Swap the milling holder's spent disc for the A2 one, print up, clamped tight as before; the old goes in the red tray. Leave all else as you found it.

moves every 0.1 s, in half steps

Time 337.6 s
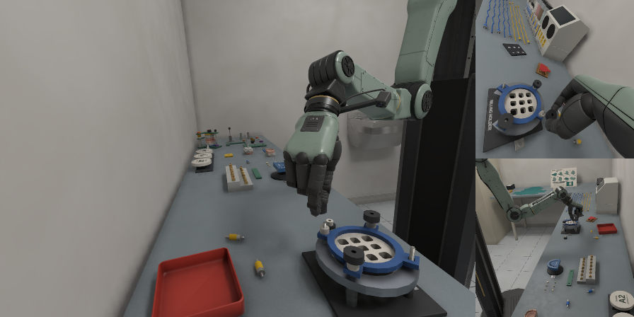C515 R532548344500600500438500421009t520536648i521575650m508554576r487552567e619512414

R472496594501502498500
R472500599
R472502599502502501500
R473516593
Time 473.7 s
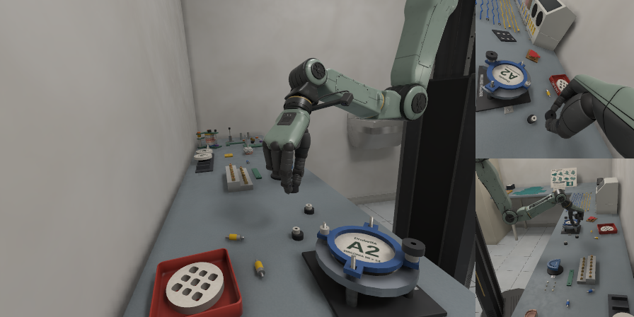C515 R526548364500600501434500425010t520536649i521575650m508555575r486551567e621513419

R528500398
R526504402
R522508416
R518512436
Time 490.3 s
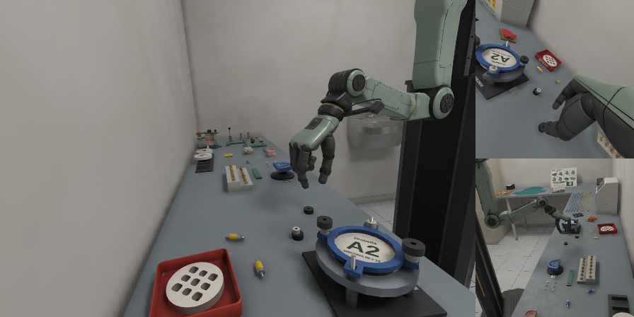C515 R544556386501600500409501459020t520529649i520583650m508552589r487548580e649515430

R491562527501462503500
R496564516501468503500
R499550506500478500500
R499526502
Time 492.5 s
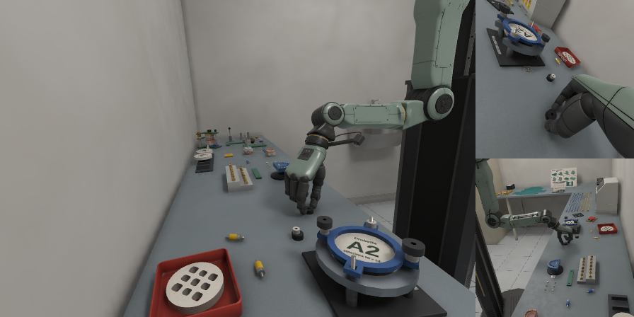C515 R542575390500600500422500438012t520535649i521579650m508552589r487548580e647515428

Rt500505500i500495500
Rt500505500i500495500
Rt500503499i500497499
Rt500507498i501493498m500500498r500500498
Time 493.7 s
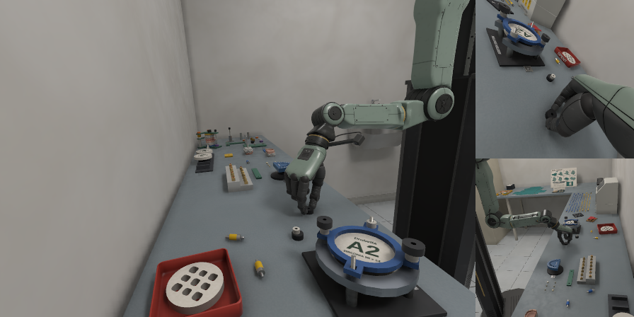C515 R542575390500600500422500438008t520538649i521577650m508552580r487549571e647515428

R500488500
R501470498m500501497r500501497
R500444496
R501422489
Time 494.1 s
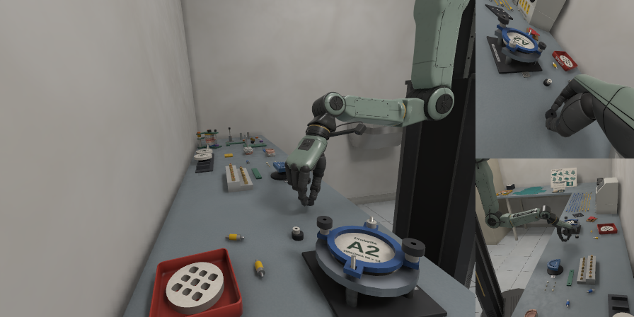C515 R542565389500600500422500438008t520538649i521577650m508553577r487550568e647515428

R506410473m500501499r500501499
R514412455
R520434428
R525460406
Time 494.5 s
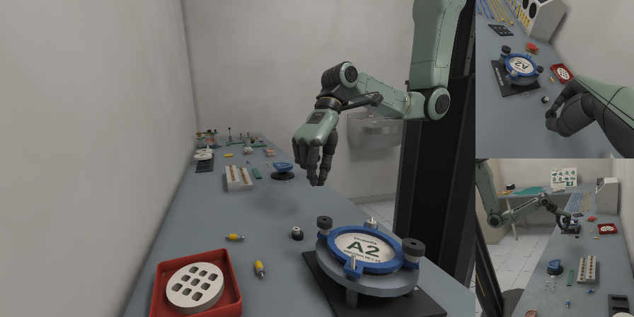C515 R546549377500600500422500438008t520538649i521577650m508554576r486551568e644515428

R528482397
R529494395
R529500395
R530504398
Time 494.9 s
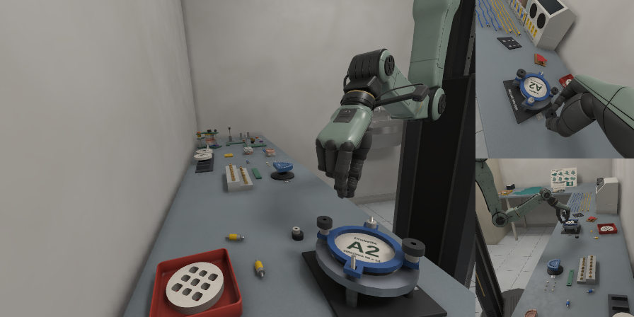C515 R552548353500600501422500438008t520538649i521577650m508554576r486551568e639515425

R527508412
R520512431
R510512462
R503510490
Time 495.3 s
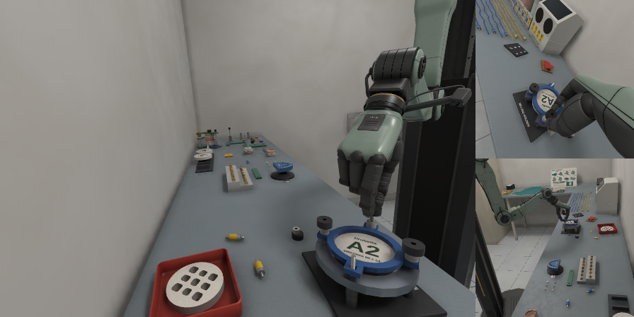C515 R556550341500600501422500438008t520538649i521577650m508554576r486551568e636515421

hold
hold
hold
hold
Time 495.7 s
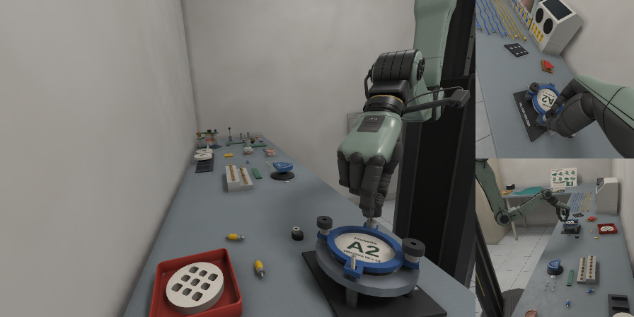C515 R556550341500600500422500438008t520538649i521577650m508554576r486551568e636515421

R498502499
R497504501
R497506501
R500508500
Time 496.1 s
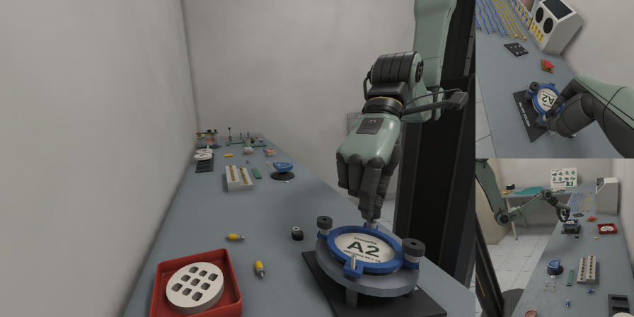C515 R555551341500600500422500438008t520538649i521577650m508554576r486551568e636515421

R500508500
R500508500
R500508500
R500506500
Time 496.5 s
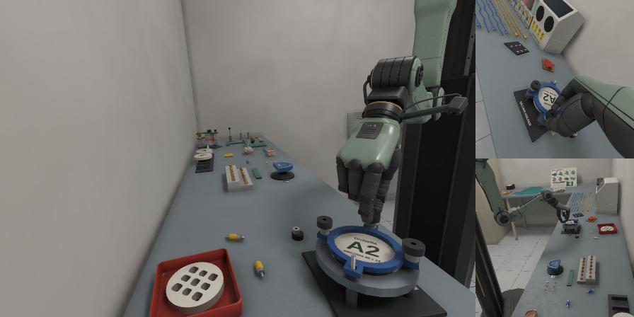C515 R556553341500600500422500438009t520537649i521576650m508554576r486551568e637515421

R500504500
hold
hold
R500504500500524500500
R500504500500550500500
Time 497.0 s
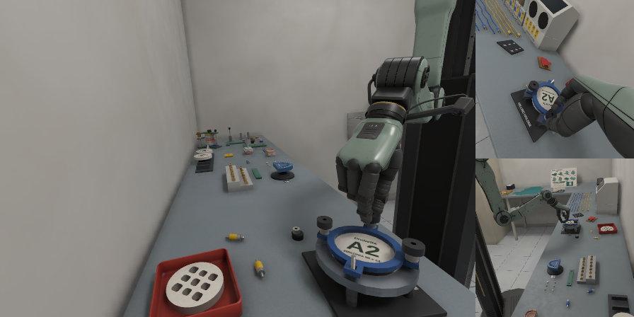C515 R556553341500600499414500448008t520537649i521576650m508554576r486551568e637515421

R500504500502560501500
R500504500502562501500
R500504500500562500500
R500504500500564500500
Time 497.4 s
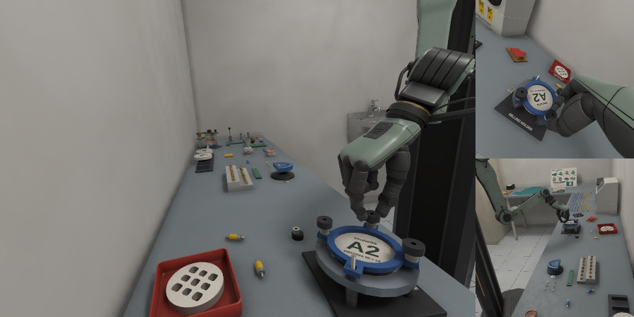C515 R556553341500600499400500493009t519537649i521576650m508554576r486551568e635515417

R501504498501570498500
R501504498503576499500
R499504497503580499500
R498504499501582498500
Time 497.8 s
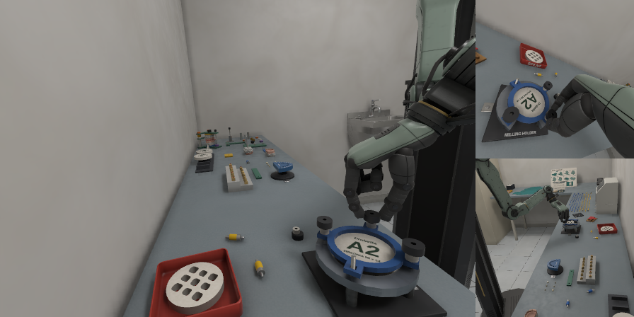C515 R556553341499600499413500549008t519537649i521576650m508554576r486551568e629512405

R500502500501564498500t501506499i500494499
R500502500503530499500t501500500i500501500
Rt501499500
hold
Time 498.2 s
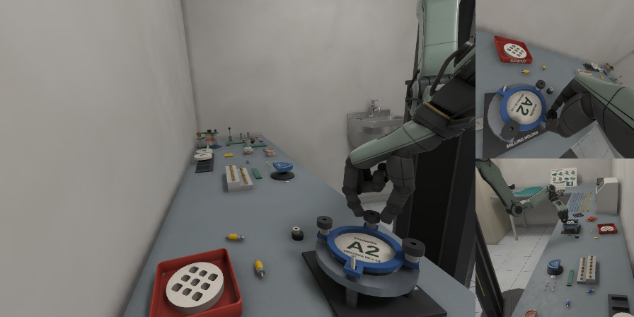C515 R556554341500600500425500566011t519535649i521578650m508554576r486551568e625509397

Rt501499500i500501500
Rt500499500
Rt500495500i499505500m500500501r500500501
Rt500492500i499506500m500499506r500498506
Rt500494500m500500507r500499506
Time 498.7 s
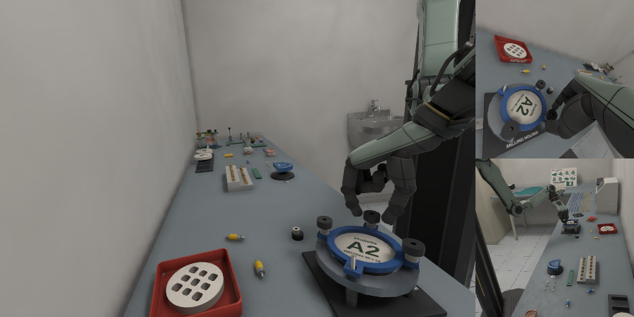C515 R556554341500600500425500566018t519531649i520582650m508553578r487551569e625509397

Rt500498500i499501500m500500507r500499506
Rm499500507r500499506
Rm499499506r500499505
Rr500499504
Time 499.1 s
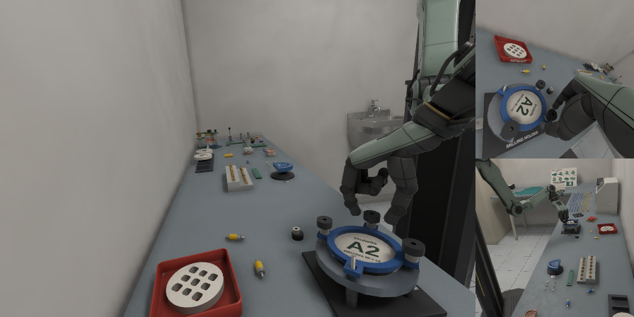C515 R556554341500600500425500566020t519529649i520584650m508552587r487549578e625509397

Rm500500502
Rm500500502
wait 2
R500488500
R500476500t500504500i500497500m500501500
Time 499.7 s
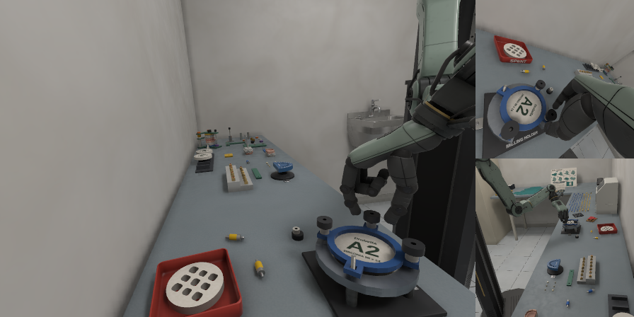C515 R556553341500600500425500566020t519529649i520584650m508552590r487548579e625509397

R500470500t500503499i500498499
R495470504t501506499i501494499m500501499r500500499
R473480519t500502500i500497500m500500501r500500501
R449494538i500499500m500500501
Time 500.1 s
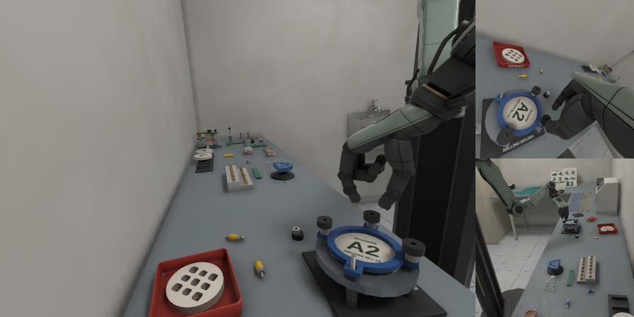C515 R553547342500600500425500566013t520534648i520579650m508553589r487548579e624509397

R431500553t500505499i500496499m500500499r500500499
R421502559t500500499i500499500m500501500r500500499
R421512559499498502500t500504499i500496500m500500499
R428528554t500498501i500502501m500500501r500500501
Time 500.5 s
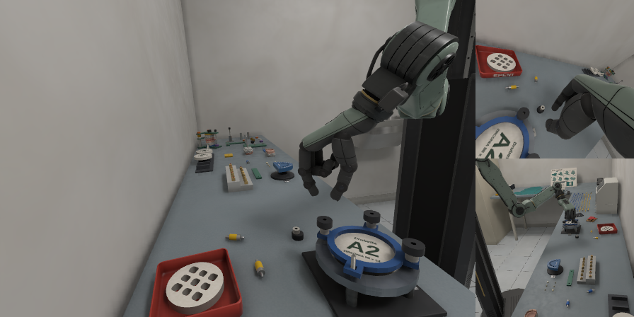C515 R537548355500600500424501566011t520536648i520578650m508553589r487548579e619509401

R443554544502498501500t500500501i500499500
R457574531t500498501i500501500
R476574518501498503500t500499500
R491562508
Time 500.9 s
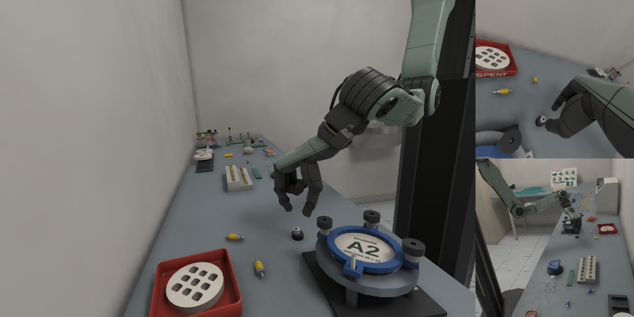C515 R527562362501600500424500565011t519535649i521578650m508553590r487548580e616509403

R499540502
R501518498
R501506498
hold
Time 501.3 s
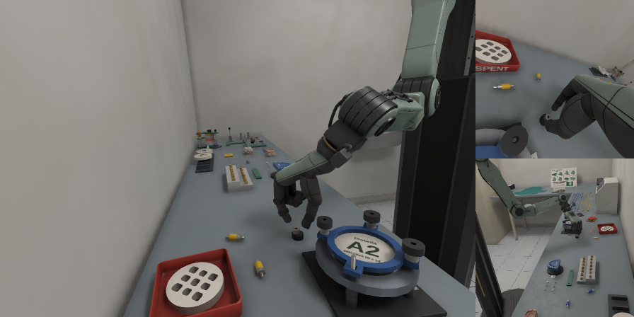C515 R527567362500600500423499564012t519534649i521578650m508553590r487548580e617509404

hold
hold
hold
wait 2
R500508500
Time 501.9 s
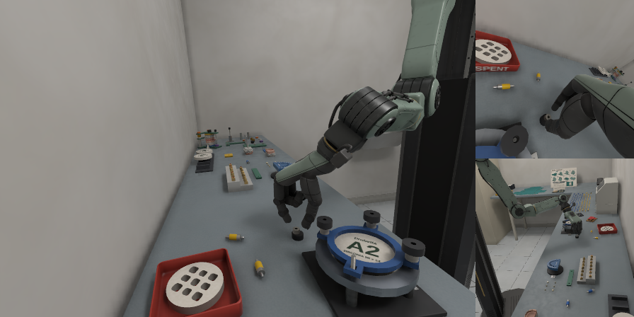C515 R527568362500600500423499564012t519534649i521578650m508553590r487548580e617509404

R500516500
R500522500
R500522500
R500514500
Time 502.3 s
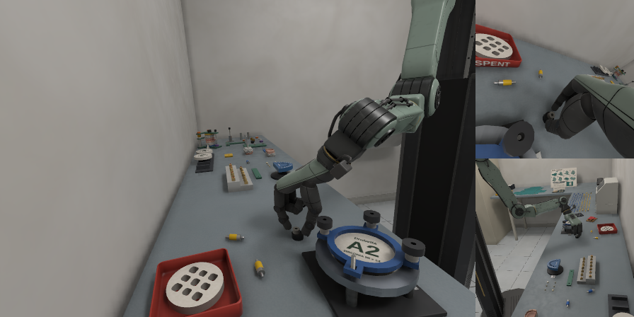C515 R527572362500600501423499564012t519534649i521578650m508553590r487548580e617509404

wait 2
Rt500502500i500499500
Rt500505500i500496500
hold
Rt500505500i500496500
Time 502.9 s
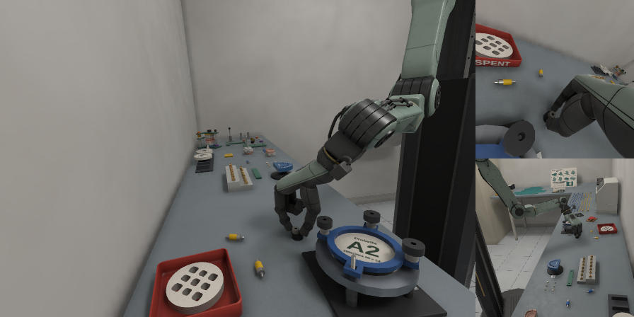C515 R527572362500600500423499564006t520538649i521574650m508553590r487548580e617509404

Rt500504500i501496500
Rt500504500i501496500
Rt500505500i501495500
Rt500502499i500498499
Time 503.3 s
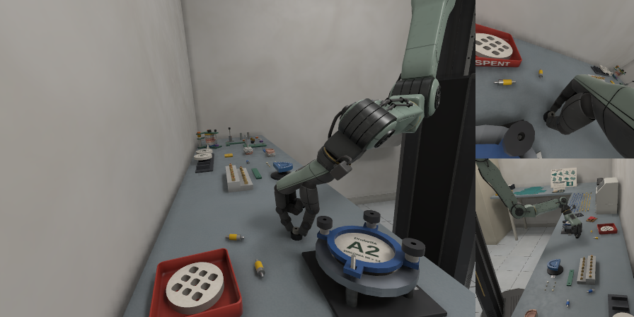C515 R527572362500600500423499564002t519541649i522572651m508553590r487548580e617509404

Rt501506498i501494498m500500498r500500498
Rt501510497i501491497m500499496r500500496
Rt501510497i501491497
Rt501510497i501490497m500500496r500500496
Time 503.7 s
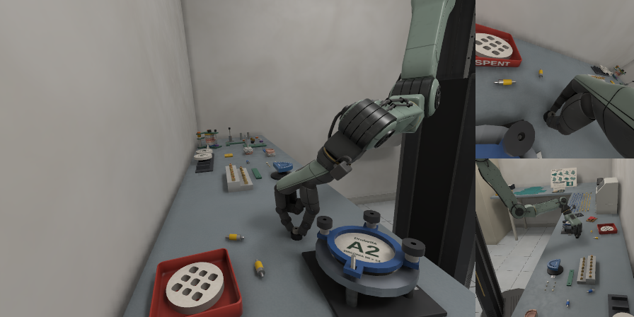C515 R527572362500600500423499564000t520542649i521571650m508552586r487548576e617509404

Rm500500496r500500497
Rm500500496r500500497
Rm500500496r500501497
R500498500
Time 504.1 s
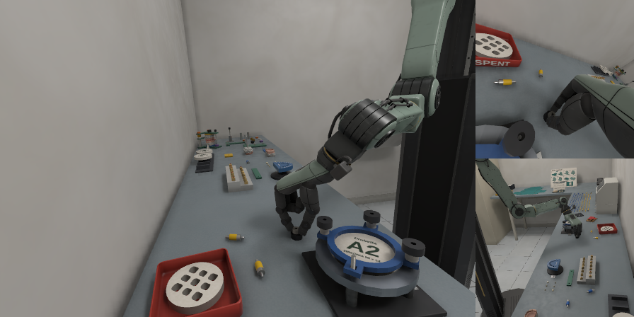C515 R527572362500600500423499564000t520542648i521571650m508552581r487549572e617509404

R500486500m500500496r500501497
R500470500
R502448497m500500497r500501497
R503430490
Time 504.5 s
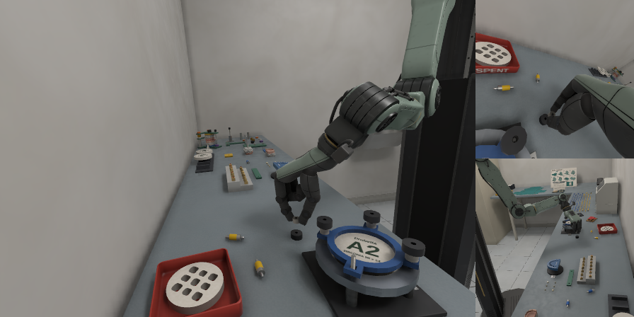C515 R527563362499600500423499564000t520542648i521571650m508552578r487550569e617509404

R504420472m500501498r500501498
R508422454
R513442429
R516466410
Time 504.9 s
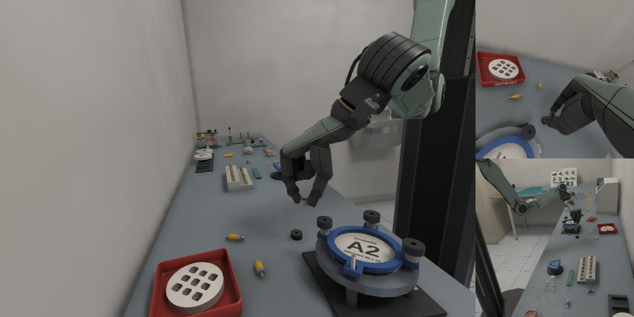C515 R529549349499600500423499564001t520542648i521571650m508553576r487551567e614506397

R518484402
R519496401
R519500401
R519504405
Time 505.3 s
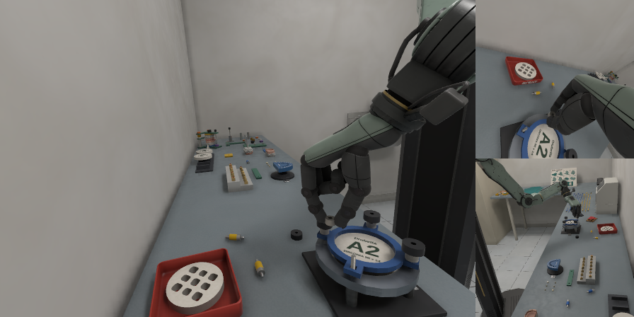C515 R533548327499600501424499564001t520542648i521571650m508553576r487551567e610499382

R516510419
R511514440
R506514469
R503510490
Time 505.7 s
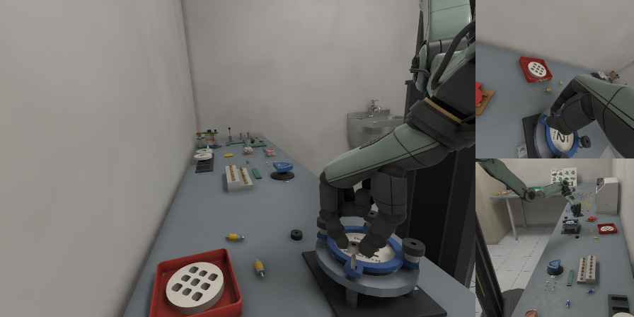C515 R536551316500600501424499564001t520542648i521571650m508553576r487551567e608492372

hold
R499500502
R499500502498500499500
hold
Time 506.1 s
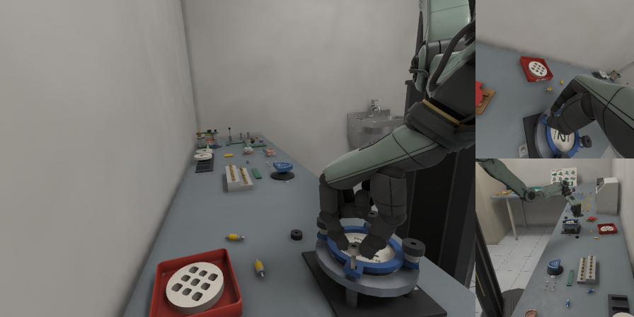C515 R536551316500600500423500564001t520542648i521571650m508553576r487551567e608492373

hold
R500502500
R500504500
R500506500
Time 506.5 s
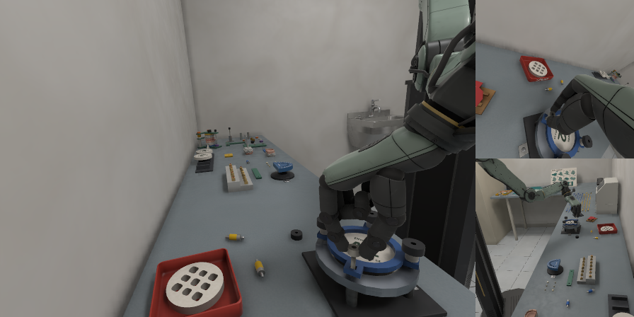C515 R536552316500600500423500564001t520542648i521571650m508553576r487551567e608492373

R502510501
R502510501
R500510500
R498510499
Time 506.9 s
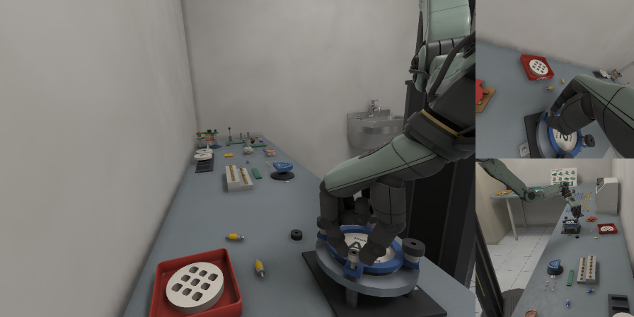C515 R536554316500600500423500564001t520542648i521571650m508553576r487551567e608492373

R500510500
R499510502
R499510502
R500510500
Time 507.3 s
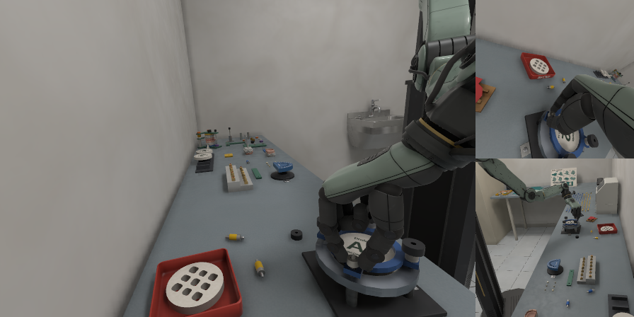C515 R536556317500600500423500564001t520542648i521571650m508553576r487551567e608492372

R500508500
R500504500
R500502500
hold
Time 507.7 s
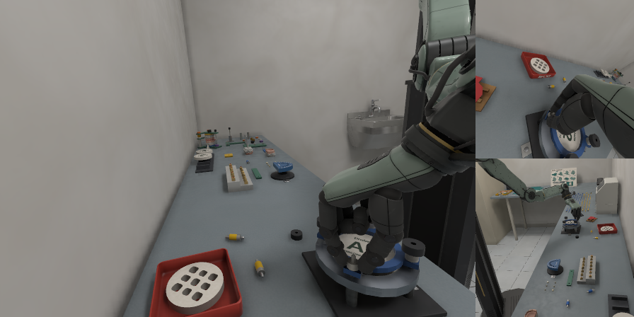C515 R536557316500600500423500564001t520542648i521571650m508553576r487551567e608492372

hold
Rt501505499i501495499
Rt500499500i500499500
Ri500501500
hold
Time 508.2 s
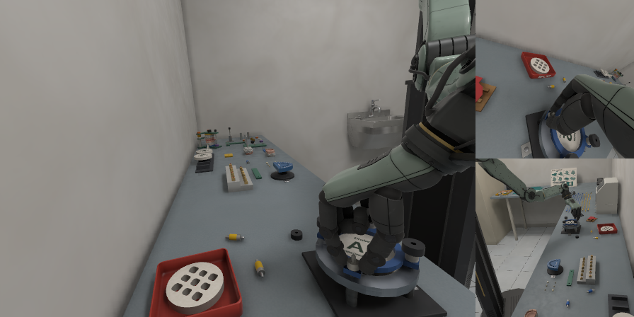C515 R536557316500600500423500564003t519541649i521572650m508553576r487551567e608492372

Rt500500499i500501500
Rt500499500i500501500
Rt500495500i499505500m500500501r500500501
Rt500494500i499506499m500498504r500498506
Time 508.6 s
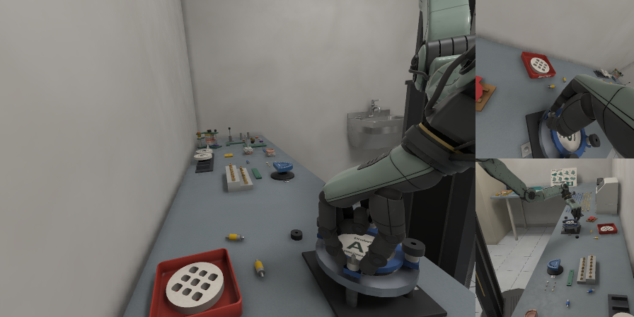C515 R536558316500600500423500564005t519539648i521574650m508553576r487551568e608492372

Ri499504500m500499508r500497508
Rm500499506r500498508
Rr500500506
Rm500500503r500500504
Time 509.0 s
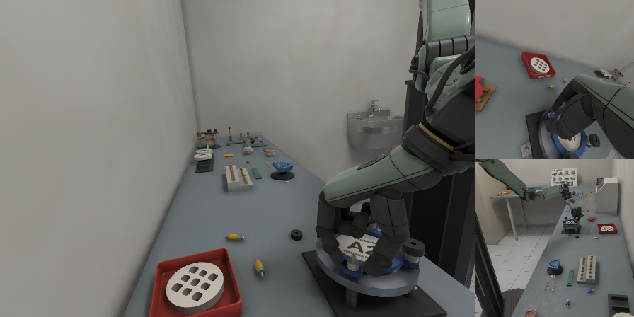C515 R536558316500600500423500564012t519535648i520579650m508552583r487548577e608492372

hold
Rm500500503
Rm500500503r500500501
R500492500t500496501i499503500
